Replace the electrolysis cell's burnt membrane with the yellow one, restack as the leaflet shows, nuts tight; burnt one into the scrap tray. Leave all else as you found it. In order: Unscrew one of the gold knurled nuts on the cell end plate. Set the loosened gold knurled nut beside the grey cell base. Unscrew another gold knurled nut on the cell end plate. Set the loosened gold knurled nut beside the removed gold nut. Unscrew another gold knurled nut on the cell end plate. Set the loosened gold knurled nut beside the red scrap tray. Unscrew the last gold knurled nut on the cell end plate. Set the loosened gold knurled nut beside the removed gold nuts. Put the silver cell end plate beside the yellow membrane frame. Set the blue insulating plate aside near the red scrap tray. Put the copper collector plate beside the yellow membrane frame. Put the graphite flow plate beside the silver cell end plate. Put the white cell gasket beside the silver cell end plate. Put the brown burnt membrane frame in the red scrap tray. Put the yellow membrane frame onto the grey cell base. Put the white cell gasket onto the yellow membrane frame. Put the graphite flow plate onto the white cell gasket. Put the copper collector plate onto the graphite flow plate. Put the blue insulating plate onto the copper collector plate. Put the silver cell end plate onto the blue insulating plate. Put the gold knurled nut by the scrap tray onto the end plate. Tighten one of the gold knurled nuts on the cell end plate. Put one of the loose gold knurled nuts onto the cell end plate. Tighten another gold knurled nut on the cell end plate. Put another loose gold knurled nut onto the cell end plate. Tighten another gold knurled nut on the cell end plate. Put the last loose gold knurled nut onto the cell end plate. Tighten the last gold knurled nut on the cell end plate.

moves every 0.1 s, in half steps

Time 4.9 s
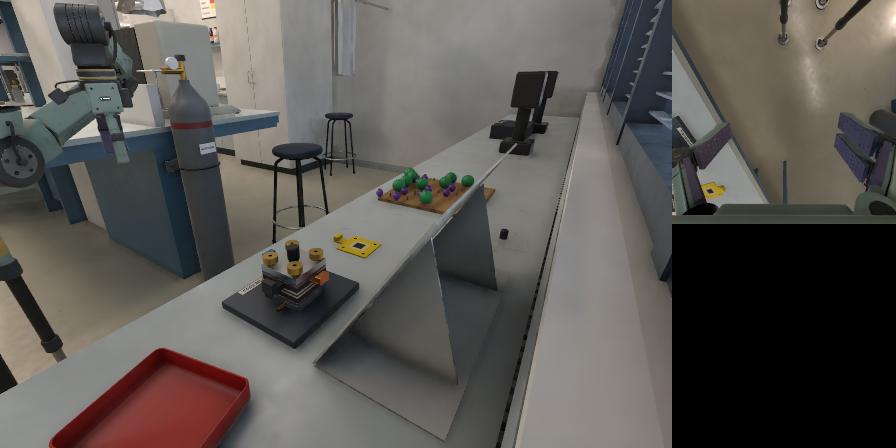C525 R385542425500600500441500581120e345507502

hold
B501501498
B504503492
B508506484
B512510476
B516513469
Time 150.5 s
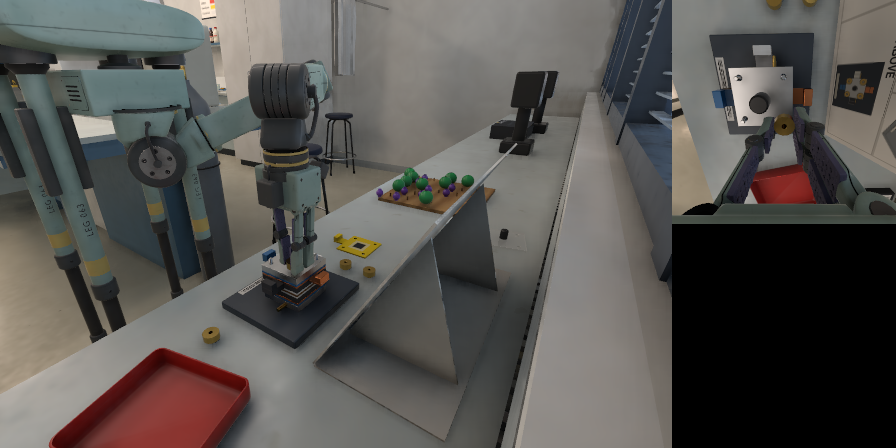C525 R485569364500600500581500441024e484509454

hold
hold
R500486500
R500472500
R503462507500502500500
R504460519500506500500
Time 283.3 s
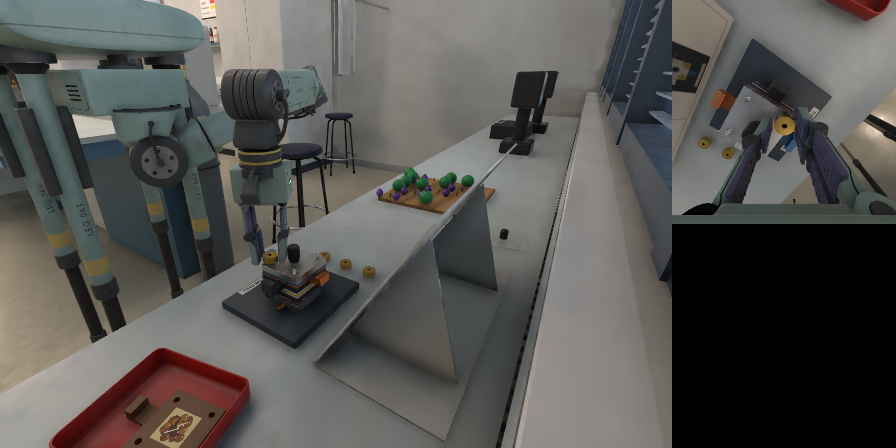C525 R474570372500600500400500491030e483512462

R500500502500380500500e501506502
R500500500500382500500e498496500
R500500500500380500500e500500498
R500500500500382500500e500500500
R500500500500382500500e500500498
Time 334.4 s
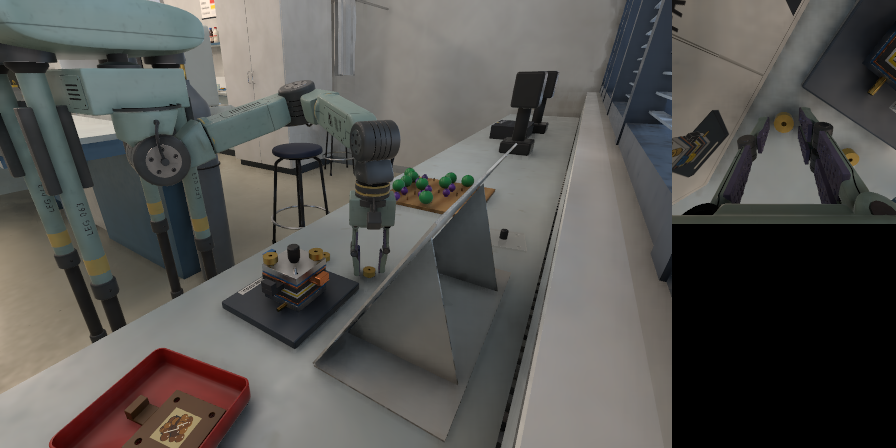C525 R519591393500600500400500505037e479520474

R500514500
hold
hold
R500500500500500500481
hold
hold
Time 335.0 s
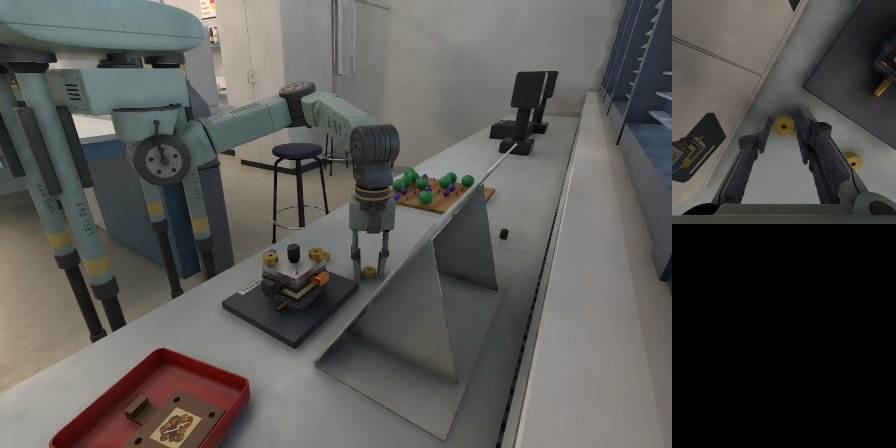C525 R519592393500600500400500505032e479520474

hold
hold
hold
hold
R500500500500500500492
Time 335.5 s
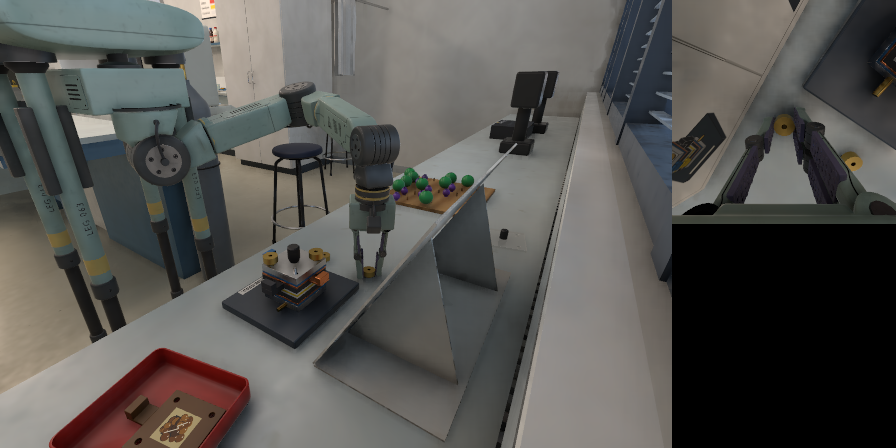C525 R519592393500600500400500505024e479520474

hold
hold
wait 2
R498490500500496500500
R495474497500488500500
R485444486500466500500
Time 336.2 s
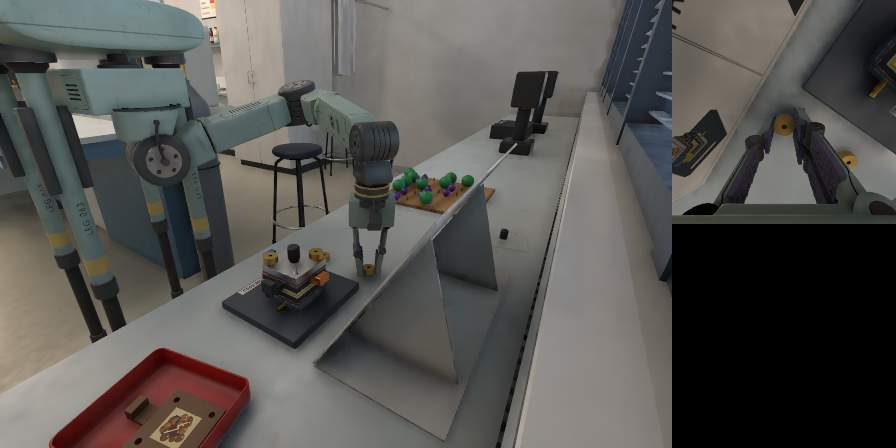C525 R518590393500600500400500500024e479519474

R473418477500440500500e492464490
R463402467500418500500e495468486
R457404463500406500500e503478480
R456420461500402502500e509488478
R454444460500400502500e508486473
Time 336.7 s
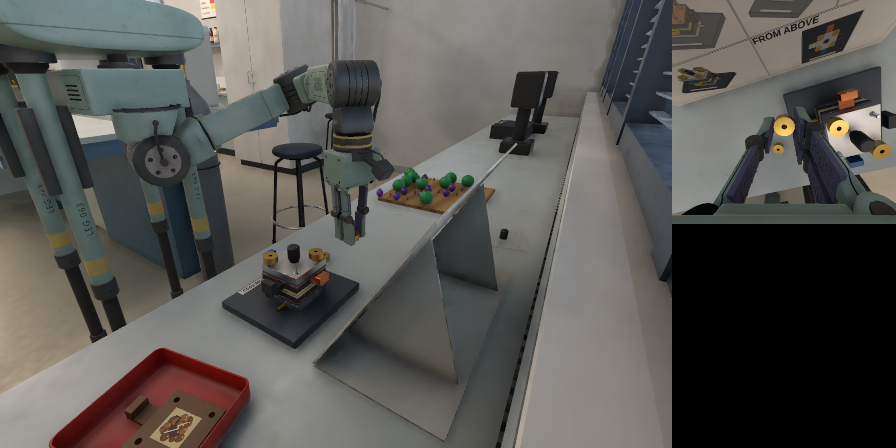C525 R508566384501600499428500431024e478511470

R454472460501400502500e511492472
R452490460500396500500e515502473
R456500461500398500500e514500475
R456500461500400502500e515502471
R456500461500400502500e514500468
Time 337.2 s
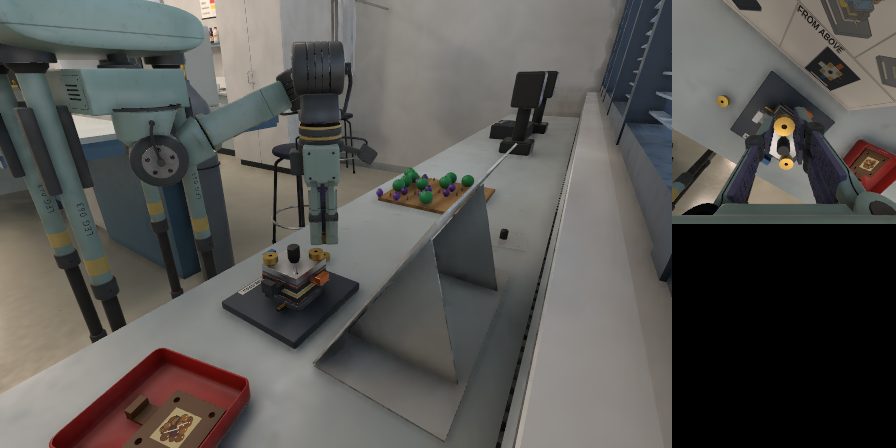C525 R496562373501600500515500401024e482510462

R453500462500400500500e514502468
R459500466500410500500e507490469
R464502469500420502500e504488472
R476506480500448502500e508504481
R488514489500472500500e512520491
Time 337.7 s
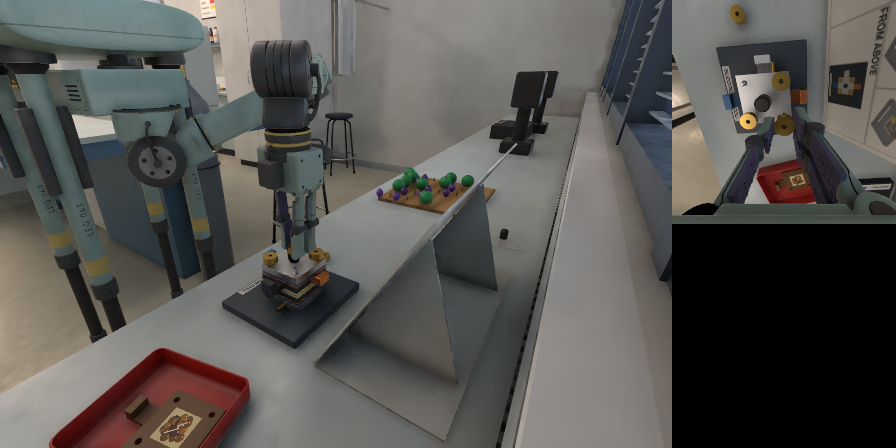C525 R485563364500600501579500439024e484509454

R497520497500490500500e509518498
R498522500e506514501
R500514500
R500508500
hold
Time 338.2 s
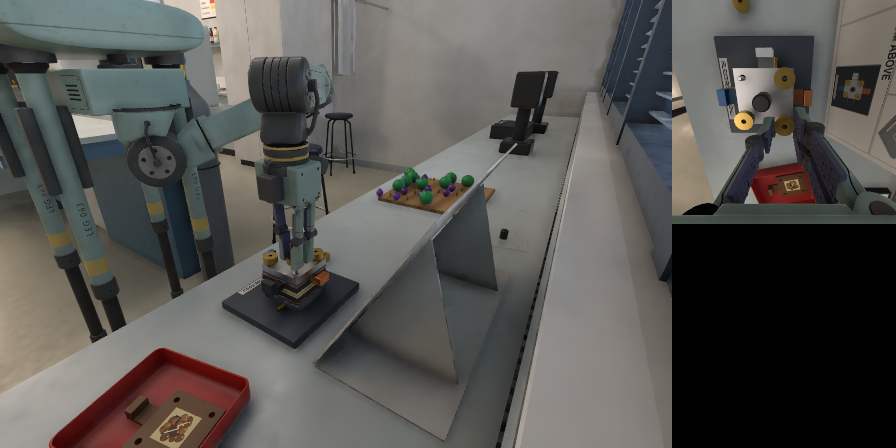C525 R485567364500600501582500442024e486512454

R500500500500498500500
hold
hold
R500500500
R500504500
R500508498
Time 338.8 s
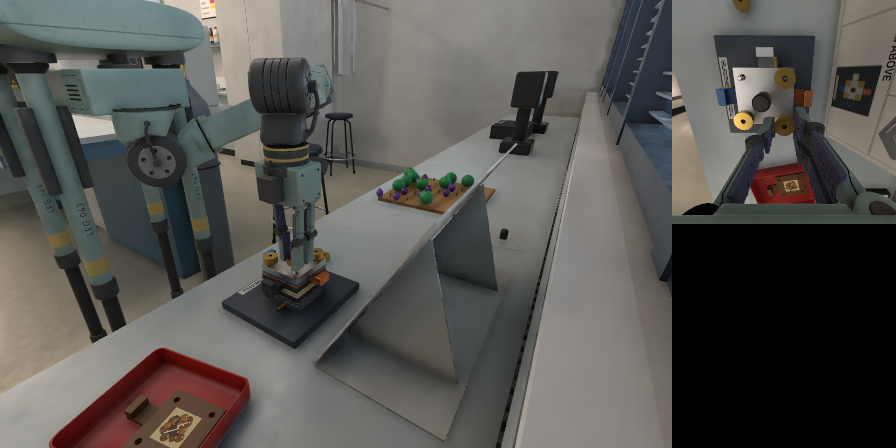C525 R485568364500600501582500443024e486512454

R500510498
R500510500
R500510502
R500508500
R500504500
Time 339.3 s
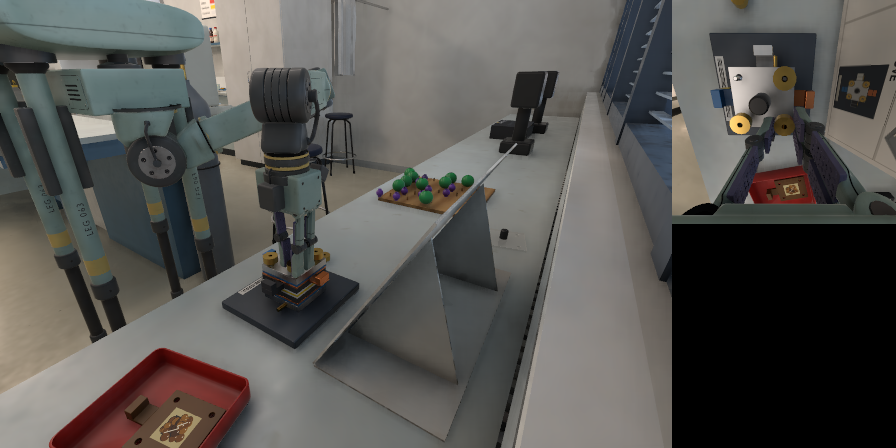C525 R485570364500600501582500443024e486513454

R500502500
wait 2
R500502500500550500500
R500502502500600500500
R500502502500618500500
R500502502500618500500e515548499
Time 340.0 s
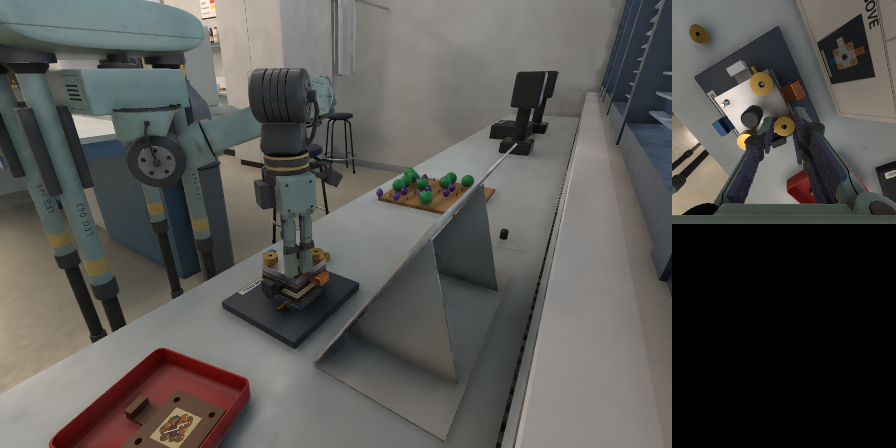C525 R485570364501600500537500407024e488518453

R500502500500620500500
R500502500500618500500e504518499
R500502500500618500500e500502502
R500502502500616500500
R500502502500618500500e500500502
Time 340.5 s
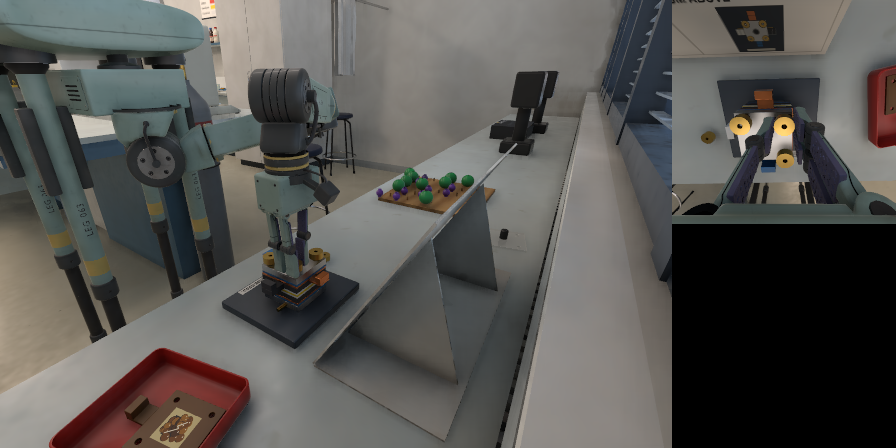C525 R485570364501600499432500427024e490525453

R500502500500616500500
R500502500500620500500e498494501
R500502500502600500510e498490501
R500502502502520500506
R500500500500430500500
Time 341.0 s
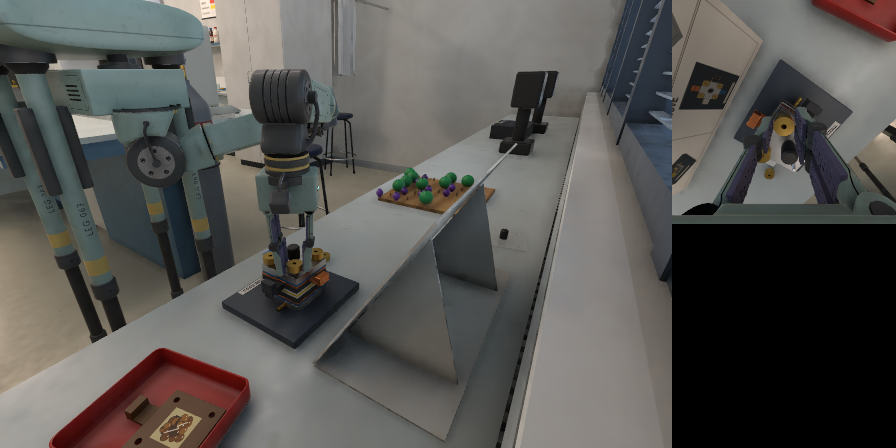C525 R485571364500600500400500497030e489523453

R500498500500390500500
R500498500500382500500
R500498500500384500500
R500500502500380500500e489472502
R500500502498382500500e495490503
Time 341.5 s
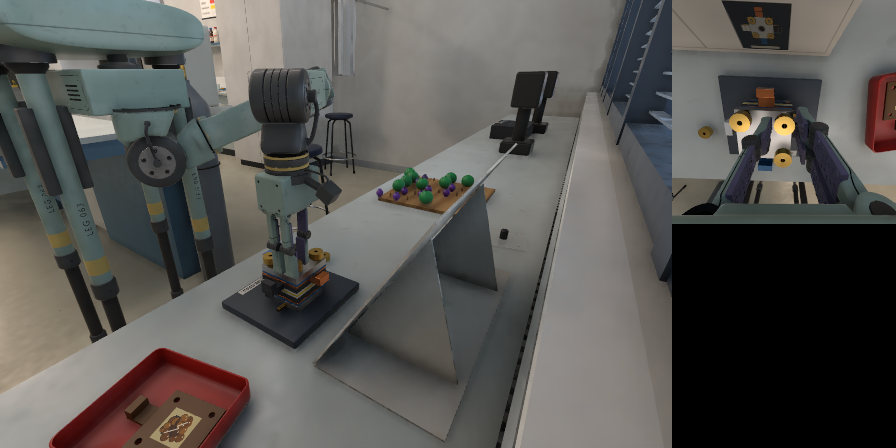C525 R485570364500600500456500410030e486513454

R500500500498382500500e500502502
R498500501500382502500e500502498
R498498501500382500500e500502498
R500500500500380500500e500500498
R498500500502400500492
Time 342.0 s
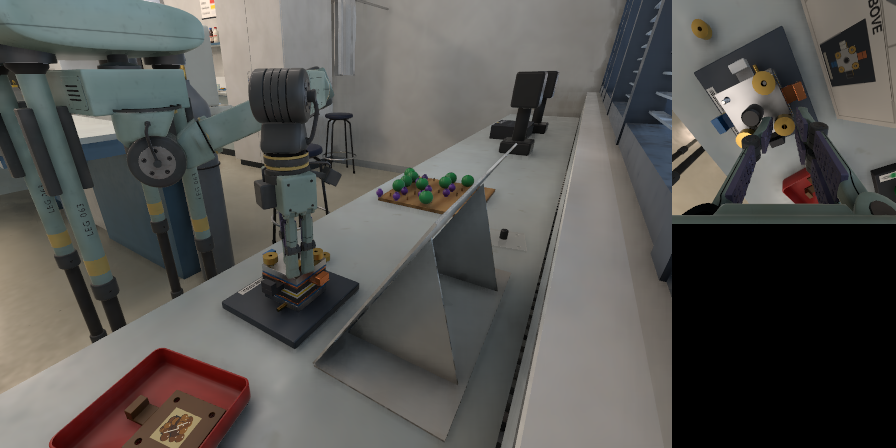C525 R485570364500600500561500421030e486513454

R500500500500480500500
R500500500500568500500
R500500500500608500500
R500500502500618500500e517550498
R500500500500622500496
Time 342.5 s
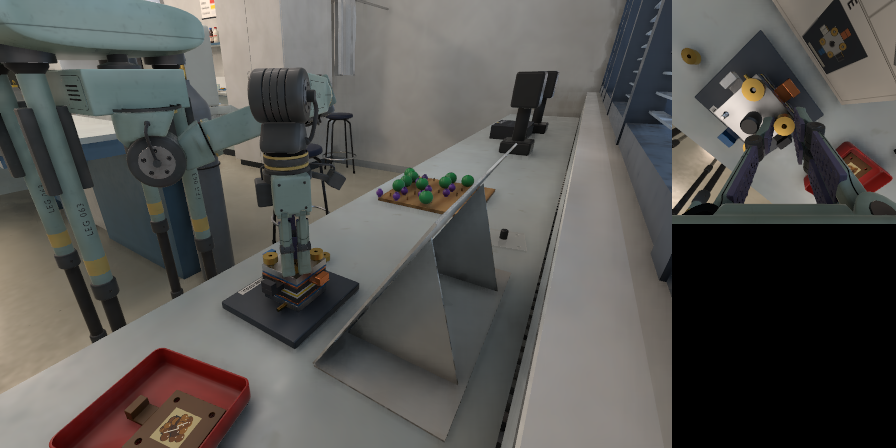C525 R485570364501600500516500401024e488518454

R500500500500620500500
R500500500500616500500e507524497
R500500500500616500500e500502500
R500502500500620500500
R500502500500620500500e500500502
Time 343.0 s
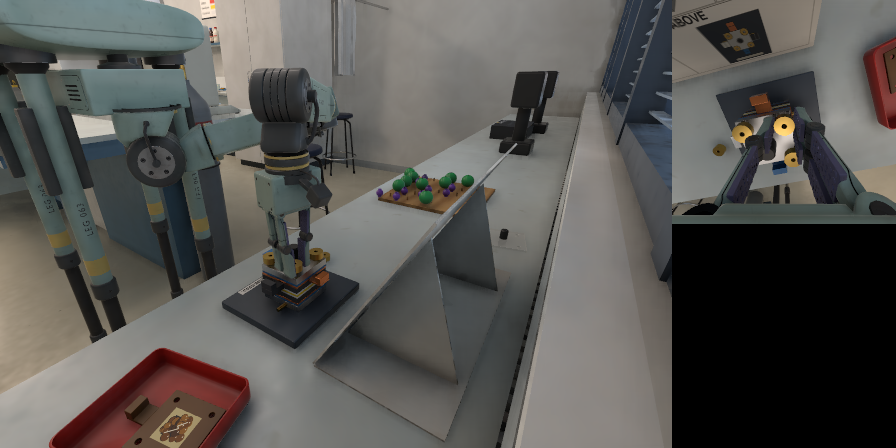C525 R485570364501600499418500443024e489524453

R500502500502618500500
R500502500500602500510e503510497
R500500502500520500505
R500500502500432500500
R500500500500390500500
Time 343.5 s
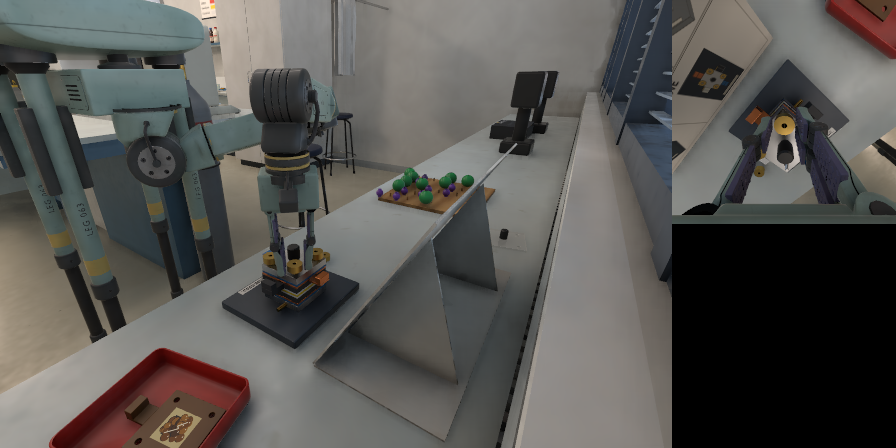C525 R485570364500600499402500478029e489522454

R500500500500382500500
R500500500500382500500
R500498500500384500500e487464503
R500498500500384500500e494482501
R500500500500384502500e498494501
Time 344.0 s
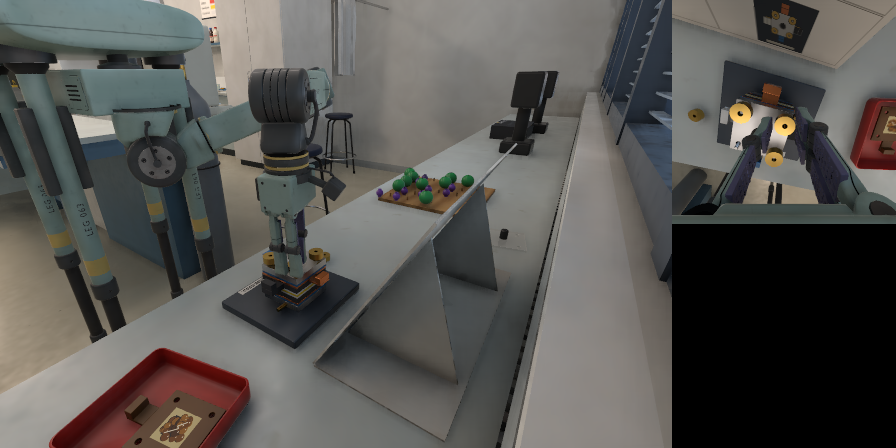C525 R485570364501600500477500403029e486513454

R498500500500384502500e500498500
R498500500500382500500e500500500
R500500500500382500500
R500500500500398500492e494484499
R500498502500482500500e506516499
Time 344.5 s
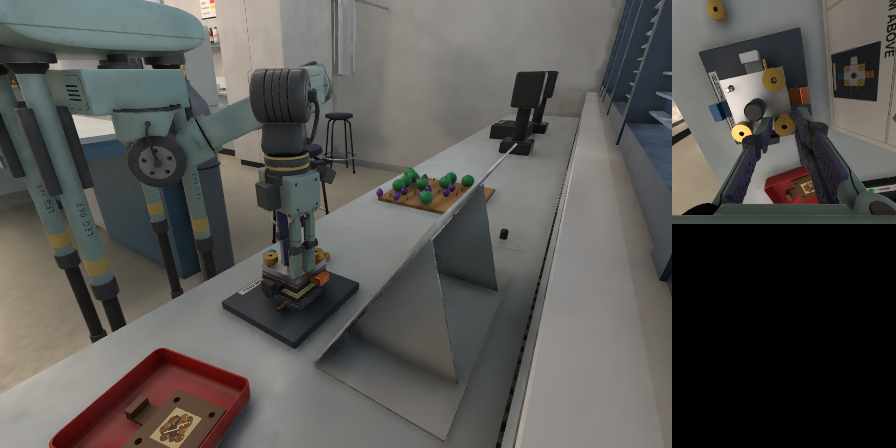C525 R485570364500600500574500433029e485510454

R500500500500568500500
R500502502502610500500
R500502502500618500500
R500502500500618500500e515548495
R500502500500618500500
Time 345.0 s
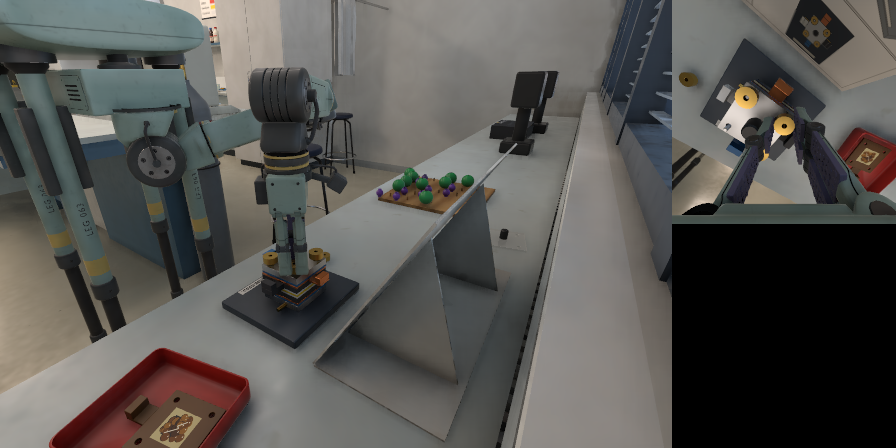C525 R485570364501600500494500400024e489521453

R500502500500620500500e504516499
R500502500500618500500e500500502
R500502500500620500500
R500502500500618500500e500500500
R500502500500620500500
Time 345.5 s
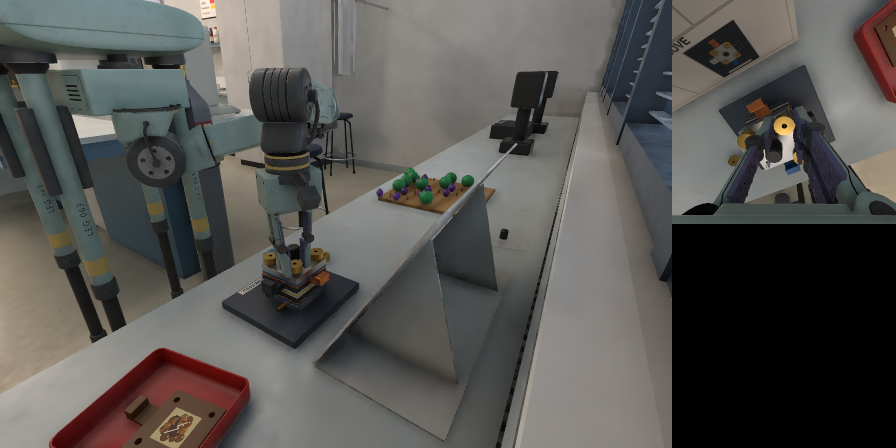C525 R485570364500600499407500463024e489524453

R500502500500608500500e502508500
R500502500500570500500
hold
R500502500500504500500
hold
